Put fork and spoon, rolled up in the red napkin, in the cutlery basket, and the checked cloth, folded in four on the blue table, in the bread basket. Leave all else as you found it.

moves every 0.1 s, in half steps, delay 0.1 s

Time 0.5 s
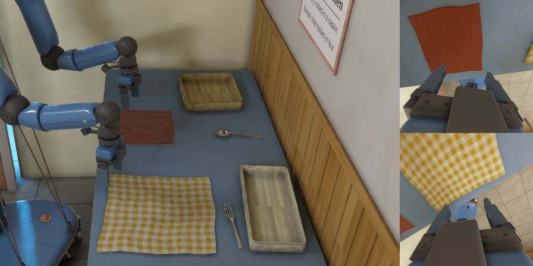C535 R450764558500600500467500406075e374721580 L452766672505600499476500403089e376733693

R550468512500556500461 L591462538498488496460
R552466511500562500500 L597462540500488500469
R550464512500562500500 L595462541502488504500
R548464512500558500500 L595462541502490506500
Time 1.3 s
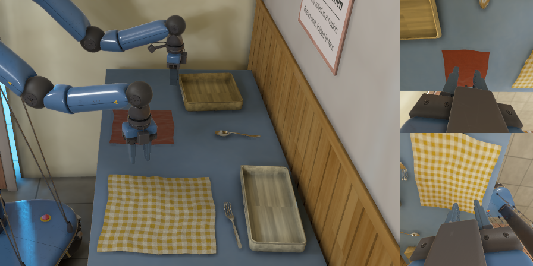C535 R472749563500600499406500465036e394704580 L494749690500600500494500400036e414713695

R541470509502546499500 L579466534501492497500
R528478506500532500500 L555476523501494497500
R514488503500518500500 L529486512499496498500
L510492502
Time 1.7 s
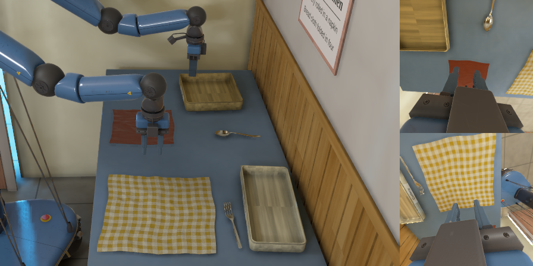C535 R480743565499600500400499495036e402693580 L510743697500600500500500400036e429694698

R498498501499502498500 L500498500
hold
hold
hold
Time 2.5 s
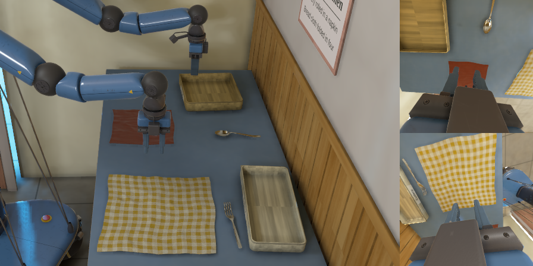C535 R482742564500600500400500497036e403693579 L511742697500600500500500400036e431693698

B514493504
B517492505
B519490506
B521489506
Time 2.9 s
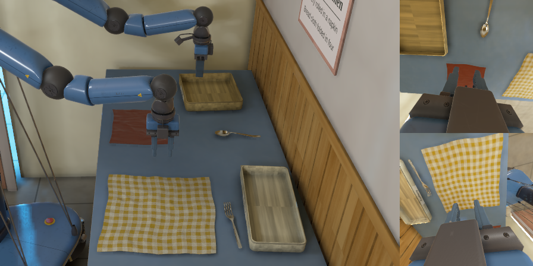C535 R489743561500600500400500495036e409693576 L516743694500600500502500400036e436693695

B522489507
B524488508
B526487508
B528487508
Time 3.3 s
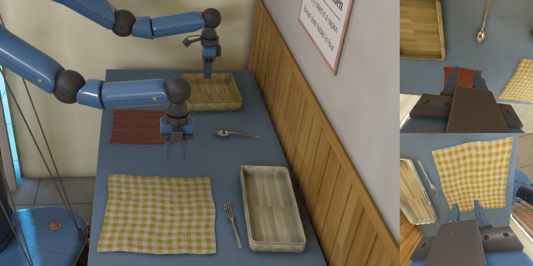C535 R499743558500600500400500493036e419693571 L524743691500600500504500400036e443693690

B528487509
B529486509
B529485509
B529485509
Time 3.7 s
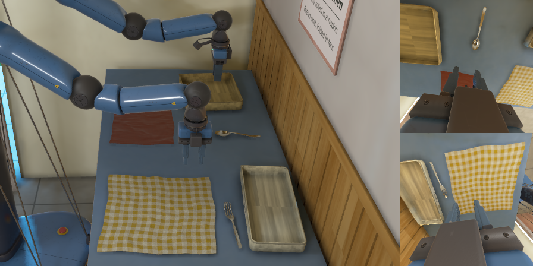C535 R513743554500600500400500490036e432693564 L534743687500600500507500400036e453693684

B529486509
B529486508
B528486508
B527486509
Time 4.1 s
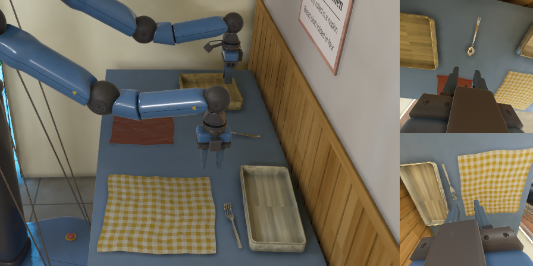C535 R526743549500600500401500488036e446693558 L544743684500600500509500400036e463693678

B526488508
B524488507
B522489507
B520490507
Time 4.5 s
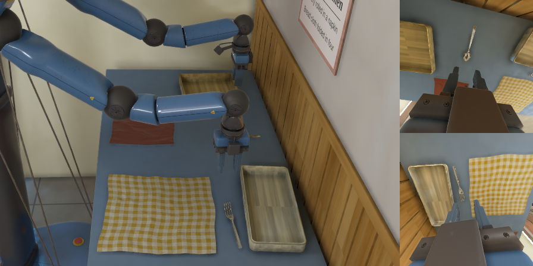C535 R539743546500600500401500485036e458693553 L553743681500600500512500401036e472693673

B518491506
B516492504
B514493504
B511495503
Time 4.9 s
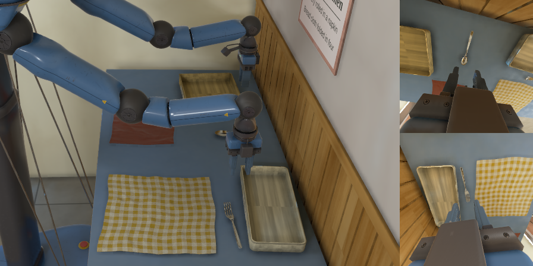C535 R547743544500600500401500484036e466693549 L559743679500600500513500401036e479693670

B508496503
B505497502
hold
hold
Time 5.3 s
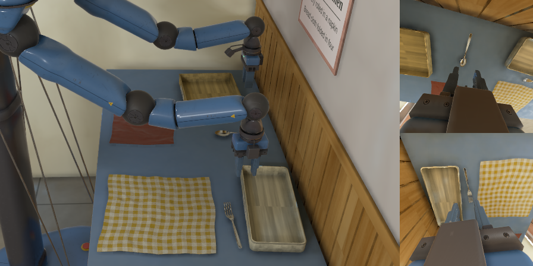C535 R551743544500600500402500483036e471693548 L561743679500600500514500401036e482693669

hold
hold
hold
hold
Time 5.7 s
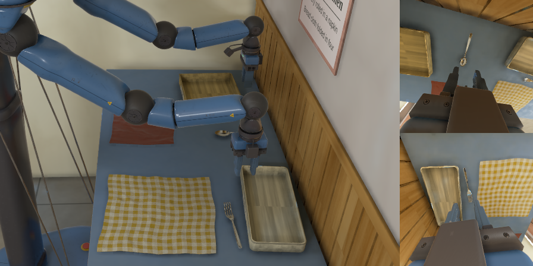C535 R550743544500600500402500483036e471693548 L561743679500600500514500401036e482693669

R500502500 L500502500
R500508500e500508500 L500508500e500508500
R498518501e500520500 L498518501e500520500
R498530501e500532500 L498530501e500532500
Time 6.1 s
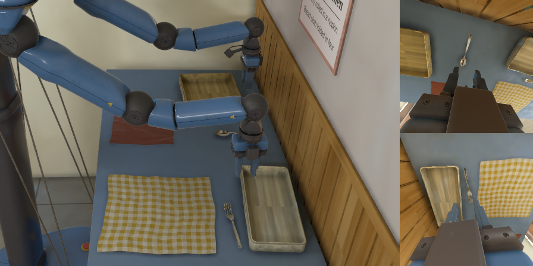C535 R550744544500600500401500483036e471693548 L561744679500600500514500401036e482693669

R500540500e500538500 L500540500e500538500
R500550500e500542500 L500550500e500542500
R500548500e500542500 L500548500e500542500
R500542500e500540500 L500542500e500542500
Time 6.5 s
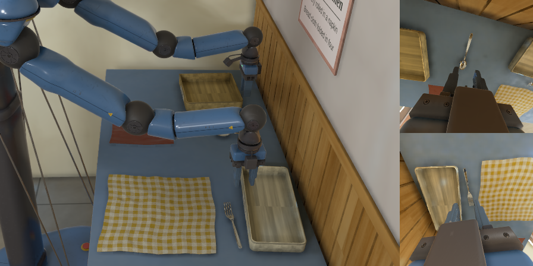C535 R550754544500600500402500483036e470702548 L561754679500600500514500401036e482701669

R500538500e500540500 L500536500e500540500
R497538499e500542500 L497536499e500540500
R497538499e500540500 L497540499e500540500
R500538500e500538500 L500538500e500538500
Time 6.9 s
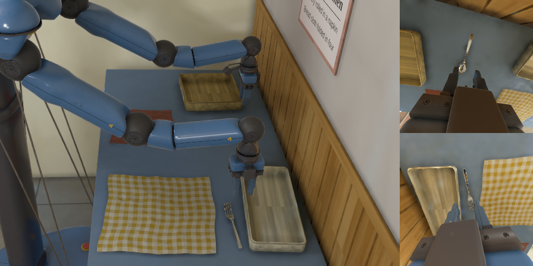C535 R550763544500600500402500483036e470711548 L561763679500600500514500401036e482710669

R500538500e500540500 L500538500e500538500
R500536500e500540500 L500536500e500540500
R500540500e500540500 L500540500e500542500
R498540501e500542500 L500540500e500542500
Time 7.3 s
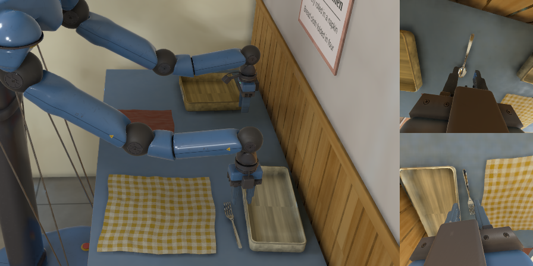C535 R550772544500600500402500483036e470719548 L561772679500600500514500401036e482719669

R498540501e500542500 L498540501e500542500
R500538500e500540500 L500538500e500540500
R500538500e500540500 L500538500e500540500
R500540500e500540500 L500538500e500542500
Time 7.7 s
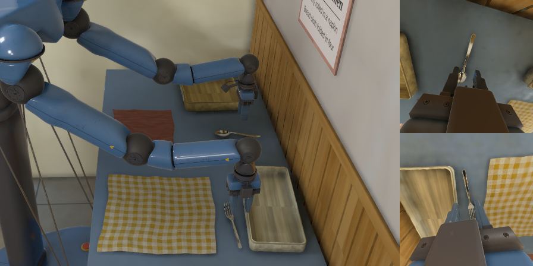C535 R550781544500600500402500483036e470729548 L561781679500600500514500401036e482728669

R500536500e500542500 L498536501e500542500
R500526500e500538500 L498526501e500538500
R500512500e500522500 L500514500e500522500
hold
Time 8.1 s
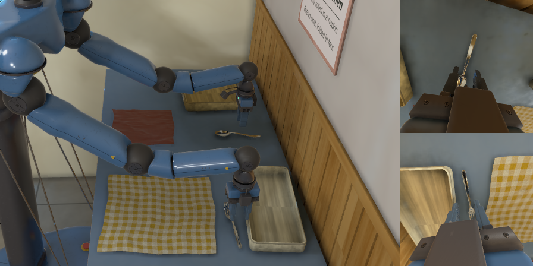C535 R550788544500600500402500483036e471738548 L561788679500600500514500401036e482737669

hold
hold
hold
hold
R496514502 L496514500500504500497
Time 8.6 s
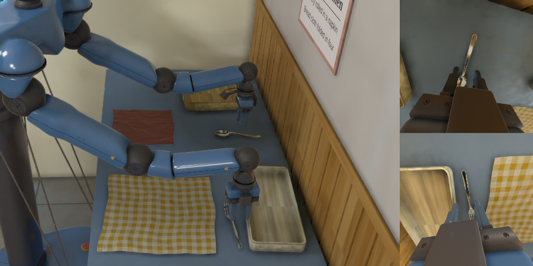C535 R550788544500600500402500483036e471738548 L561788679500600500514500401036e482738669

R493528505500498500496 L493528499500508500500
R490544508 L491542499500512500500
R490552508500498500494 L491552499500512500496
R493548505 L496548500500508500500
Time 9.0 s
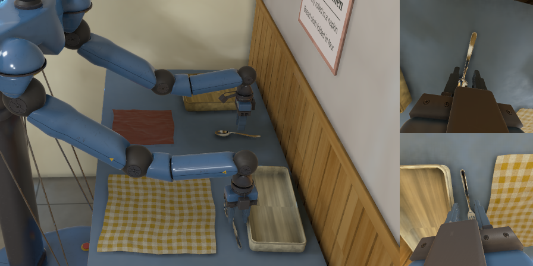C535 R549794545500600500402500482034e469740548 L560794679500600500508500400033e480740669

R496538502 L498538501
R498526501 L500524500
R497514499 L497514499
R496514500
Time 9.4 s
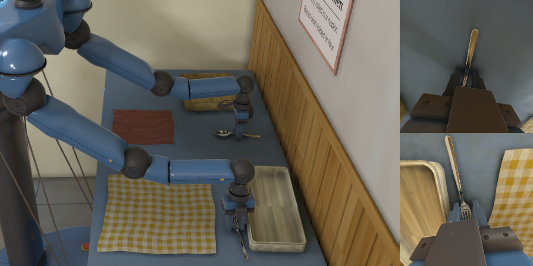C535 R549801545501600500402501481030e468742549 L559802679500600500505500400030e480741669

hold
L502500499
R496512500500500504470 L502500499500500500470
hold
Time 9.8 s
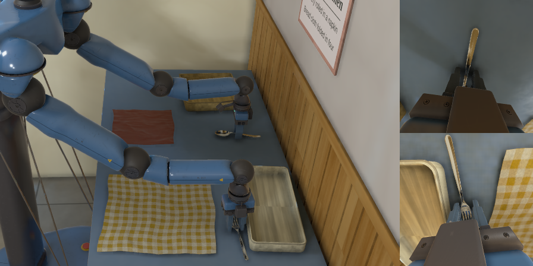C535 R549802545502600500402502481030e468742549 L559803679500600500505500400030e480742668

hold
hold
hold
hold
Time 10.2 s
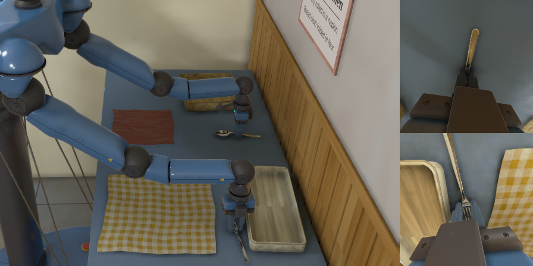C535 R548802545500600500402500481020e469741549 L559803679500600500505500400007e480742668

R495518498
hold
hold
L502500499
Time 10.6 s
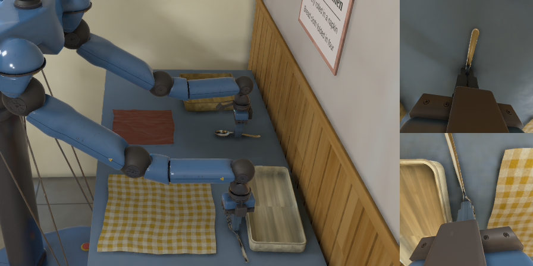C535 R549801546501600499402500481000e469741549 L559803679500600500505500400007e480742669

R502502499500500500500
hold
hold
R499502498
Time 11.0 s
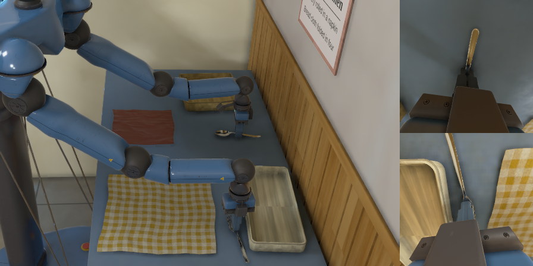C535 R549801546501600499402500481000e469742549 L559803679500600500505500400007e480742668

hold
R499500498500500500510
R498490496
R499478492501500502528
R502462478
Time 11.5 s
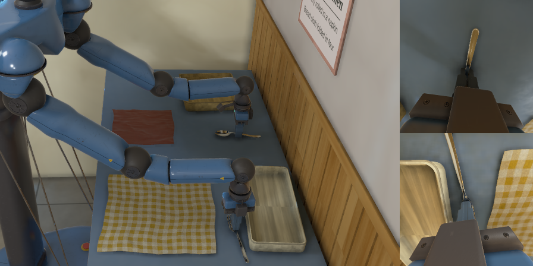C535 R549800545500600499402500481000e468742549 L559803679500600500505500400007e480742668

R504456464
R502466447502500499500
R501480439
R500492448
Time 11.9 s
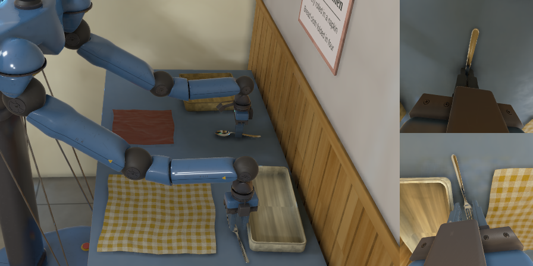C535 R549792536500600500402500481028e470740545 L559803679500600500505500400007e480742668

R500498463
R499498483
R498498496
hold
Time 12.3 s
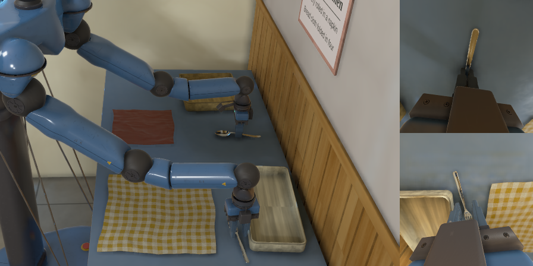C535 R549792529500600500402500481028e470738541 L559803678500600500505500400007e480742668

hold
R503504501501500502494
R506508504501498502492
R509510505500494500500
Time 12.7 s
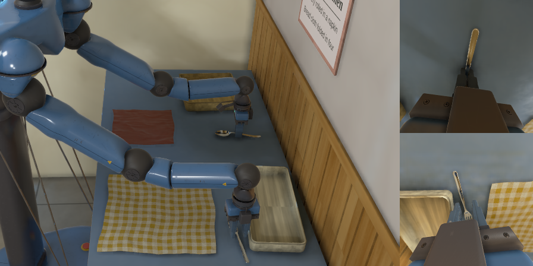C535 R550792529499600500402500481028e470737540 L559803679500600500505500400007e480742668

R509518505499492498500
R508524503
R505528502500498500500
R503530501
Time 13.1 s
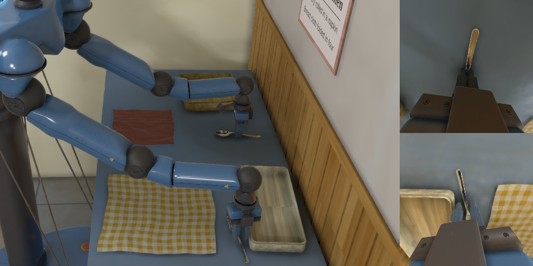C535 R551797530500600500403500477020e472735541 L559803679500600500505500400007e480742668

R500530500
R500522500
R500514500
hold
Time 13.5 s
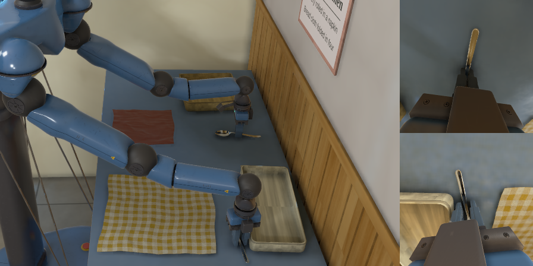C535 R552802530500600500403500477020e473733541 L559803679500600500505500400007e480742668

hold
R500500500500500500480
R500500500
hold
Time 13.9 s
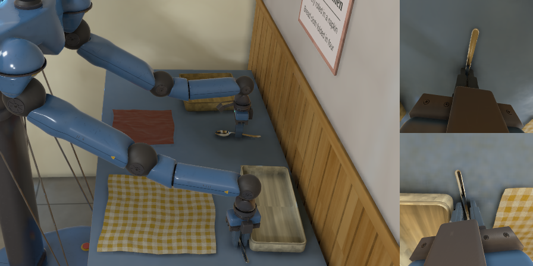C535 R551803530500600500403500477020e473732541 L559803679500600500505500400007e480742668

hold
hold
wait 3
R500496500 L500498500
R500488500e500490500 L500490500e500490500
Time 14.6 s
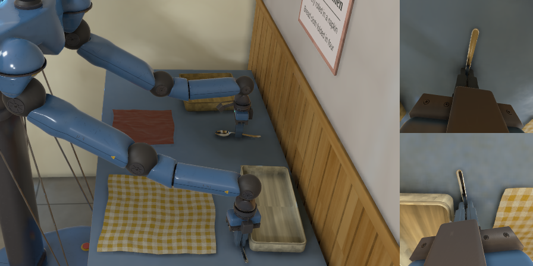C535 R552803530500600500403500477007e473732541 L559803679500600500505500400007e480742668

R500476500e500476500 L500476500e500476500
R500464500e498466501 L497464499e500466500
R498454501e498466501 L497454499e500462500
R497450499e496468502 L498448501e500462500
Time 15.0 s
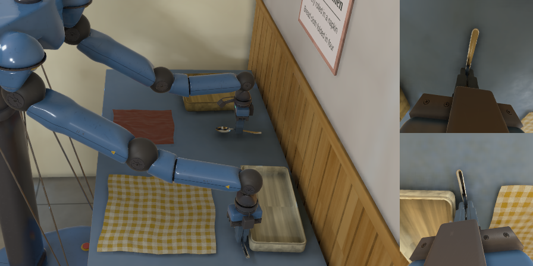C535 R552797530500600500403500477007e473728541 L559797678500600500505500400007e480737668

R497454499e498466501 L500452500e500462500
R500462500e500462500 L500464500e500460500
R500464500e500460500 L500464500e500460500
R500460500e500462500 L500460500e500460500
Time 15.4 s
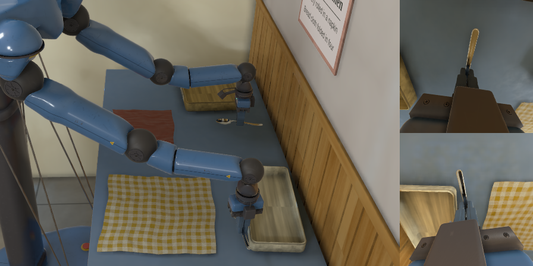C535 R552787530500600500403500477007e473720541 L559788678500600500505500400007e480729668

R498460501e500462500 L498460501e500462500
R498460501e500462500 L498460501e500460500
R498462501e500460500 L498462501e500460500
R500460500e500458500 L500460500e500460500
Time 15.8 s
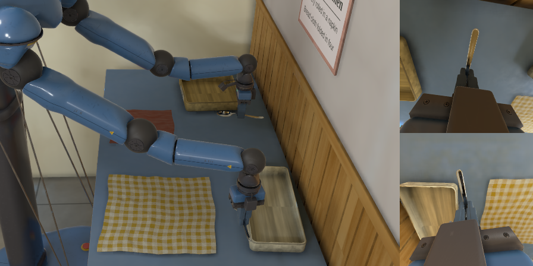C535 R552779530500600500403500477007e473711541 L559779679500600500505500400007e480720668

R500460500e500460500 L499460498e500460500
R500460500e500460500 L499460498e500460500
R500460500e500460500 L498460501e500460500
R500460500e500462500 L498460501e500460500
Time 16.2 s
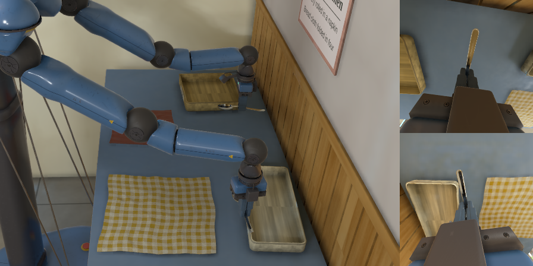C535 R552770531500600500403500477007e473702541 L559770678500600500505500400007e479711668

R498460501e500462500 L500460500e500460500
R498460501e500462500 L500460500e500460500
R500466500e500460500 L500466500e500460500
R499476498e502458499 L498476501e500462500
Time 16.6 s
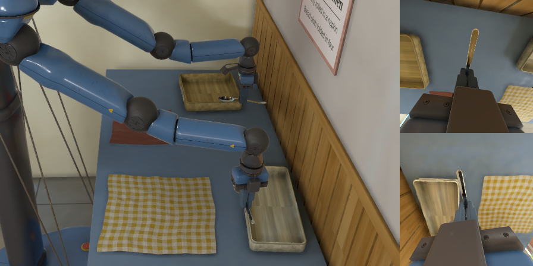C535 R552761531500600500403500477007e473694541 L559761679500600500505500400007e480703668

R499486498e502476499 L498488501e500478500
R500496500
hold
L502496499
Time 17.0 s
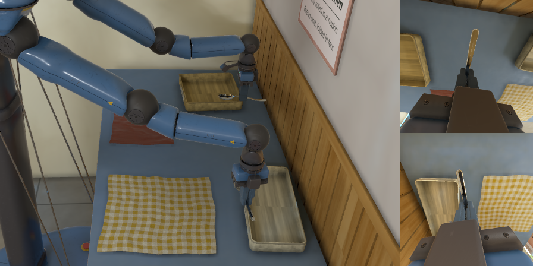C535 R552759530500600500403500477007e474688541 L559760679500600500505500400007e479698668

hold
hold
R492498501500494500500 L492500492500504500500
R486502504500484500500 L485502485500510500500
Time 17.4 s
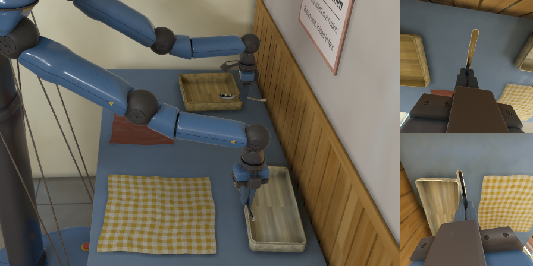C535 R552759531500600500403500476007e474688541 L559759678500600500505500400007e480698668

R477508507500470500500 L473508470500520500500
R466512512500454500500 L461512453500530500500
R457516516500444500500 L453514444500536500500
R453518517500440500500 L447516440500538500500
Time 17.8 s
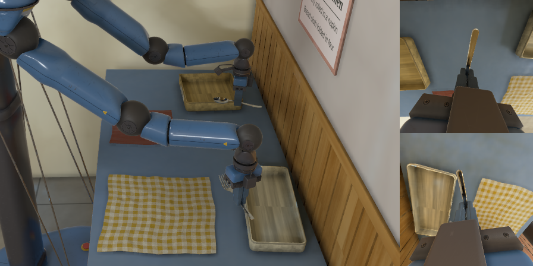C535 R546762533500600500413500450007e468698542 L552762670500600500487500401007e474706665

R453518517500438500500 L446518438500538500500
R455518517500436500500 L449518439501540502500
R457516516500436500500 L450516443501540502500
R459516515500438500500 L454516446498538501500
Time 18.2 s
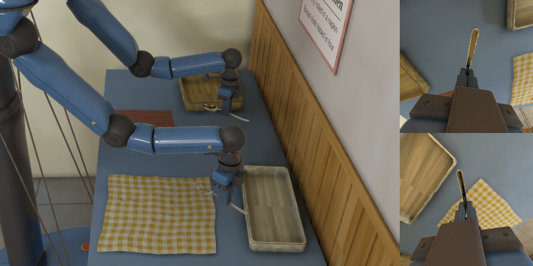C535 R536766536500600500446500416007e457711545 L541766657500600500457500409007e463717659

R460516514501438502500 L457516449498538501500
R462514513501438502500 L458514450500540500500
R462514513500438500500 L455514449500540500500
R460516514500436500500 L454514446500540500500
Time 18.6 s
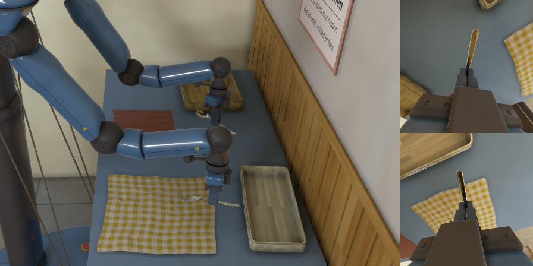C535 R527769539500600500491500400007e449719546 L531769645500600500432500426007e454724654

R453518517500436500500 L449516439500540500500
R447520520500438500500 L441520431500538500500
R445520518500438500500 L437522426500538500500
R443520519500438500500 L436522425501540502500
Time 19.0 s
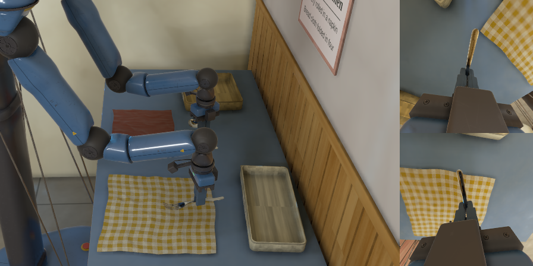C535 R517774543500600500539500408007e439726548 L519773631501600500413501450007e444729650

R446522520500438500500 L440520429499540503500
R451522518500436500500 L444518432498540501500
R453518517501436502500 L445518436500538500500
R453518517501438502500 L449518439500538500500
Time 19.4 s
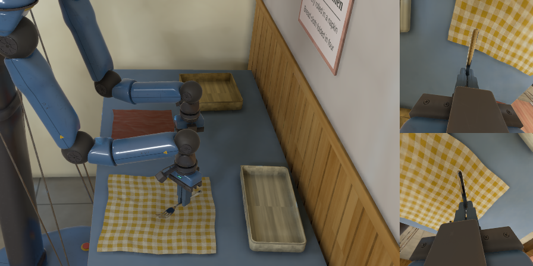C535 R505778547501600500577500437007e427731550 L506778615500600500402500479007e435732647

R457518516500440500500 L450518443498538501500
R459516515500444500500 L453514444498536501500
R466512512500456500500 L462512455500528500500
R477508507500470500500 L474508469500520500500
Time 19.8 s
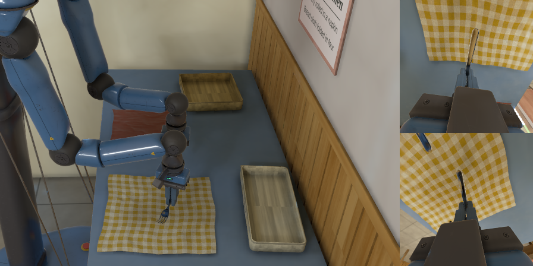C535 R495782551500600500597500475007e418735551 L496782603500600500400500507007e429734645

R489504505500484500500 L488504486
R496502502500494500500
R500500500 L500500500500500500500
hold
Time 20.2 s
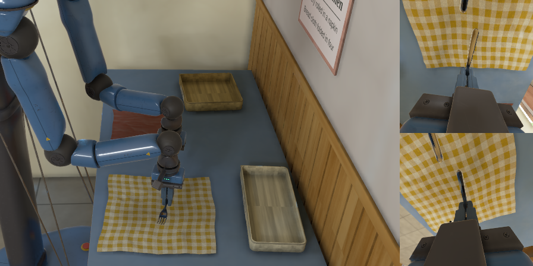C535 R493783552500600500599500486007e414736552 L493783600500600500401500513007e427734644

hold
R500498500 B498502501
B495507504
B490514507
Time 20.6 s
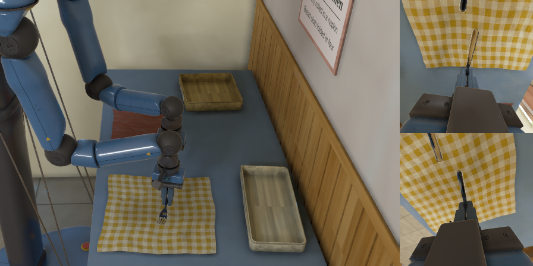C535 R493783552500600500599500486007e414736552 L493783601500600500401500513007e427734644

B486521510
B481526513
B478531515
B475535517
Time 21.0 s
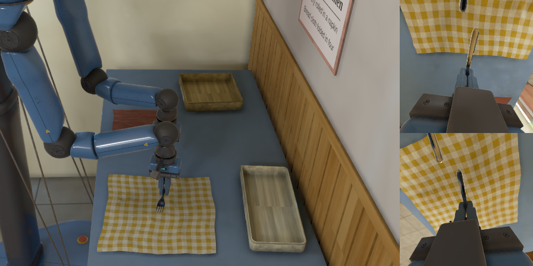C535 R489783567500600500599500490007e411736562 L487783615500600500400500509007e421734654

B473538519
B470540520
B469541521
B469542521
